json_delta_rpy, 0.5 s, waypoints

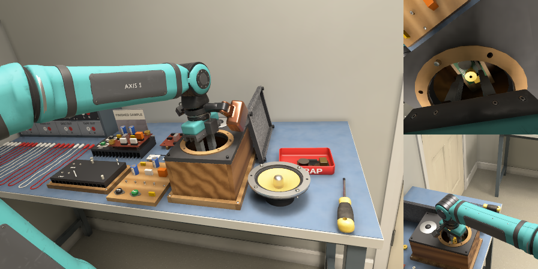R 395 -154 93, -3 -8 -100, 96 -29 0, 35. Camera -232 -413 476, 84 36 -42, 33 -93 -15

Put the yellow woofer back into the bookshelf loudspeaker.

{"arm": {"position": {"x": 0.1, "y": -0.4, "z": 37.8}, "rotation": {"roll": 0.0, "pitch": 0.0, "yaw": 0.2}}}
